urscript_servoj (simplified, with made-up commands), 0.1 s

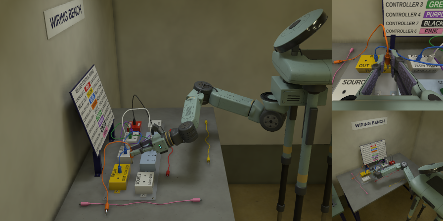R joints 23 105 -95 109 -147 81 97, 858 250 119, 93 1 -36, 0 -100 -1, 14. Torso joints 597. Base. Camera 634 1673 877, 6 -93 -37, -100 -5 -3
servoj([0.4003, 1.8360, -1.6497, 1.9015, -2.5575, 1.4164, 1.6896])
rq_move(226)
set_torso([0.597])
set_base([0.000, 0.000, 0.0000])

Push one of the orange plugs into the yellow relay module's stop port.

servoj([0.3809, 1.8133, -1.6742, 1.8201, -2.5778, 1.3554, 1.6680])
rq_move(255)
